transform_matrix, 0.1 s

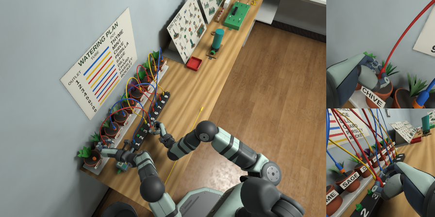R 637 -74 74, 84 46 -29, 48 -88 0, 1, tips 16 28 91, 17 47 92, 6 38 52, -9 37 47. L 728 168 138, 91 -26 -31, -32 -93 -16, 2, tips 17 -28 90, 16 -47 92, 5 -38 52, -8 -37 46. Base. Camera 246 203 1151, 34 -34 -88, -71 -70 -1
right matrix: 0.259 0.480 0.838 0.637 0.141 -0.877 0.459 -0.074 0.956 -0.001 -0.295 0.074; gripper: 0.001; thumb: 0.016 0.028 0.091; index: 0.017 0.047 0.092; middle: 0.006 0.038 0.052; ring: -0.009 0.037 0.047
left matrix: 0.250 -0.319 0.914 0.728 -0.246 -0.934 -0.258 0.168 0.936 -0.160 -0.312 0.138; gripper: 0.002; thumb: 0.017 -0.028 0.090; index: 0.016 -0.047 0.092; middle: 0.005 -0.038 0.052; ring: -0.008 -0.037 0.046
base: 0.000 0.000 0.000

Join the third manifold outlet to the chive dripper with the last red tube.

right matrix: 0.259 0.480 0.838 0.637 0.141 -0.877 0.459 -0.074 0.955 -0.001 -0.295 0.074; gripper: 0.000; thumb: 0.017 0.035 0.087; index: 0.017 0.040 0.088; middle: 0.005 0.038 0.053
left matrix: 0.251 -0.319 0.914 0.727 -0.247 -0.934 -0.259 0.168 0.936 -0.161 -0.313 0.138; thumb: 0.017 -0.028 0.089; index: 0.015 -0.047 0.092; middle: 0.005 -0.038 0.051
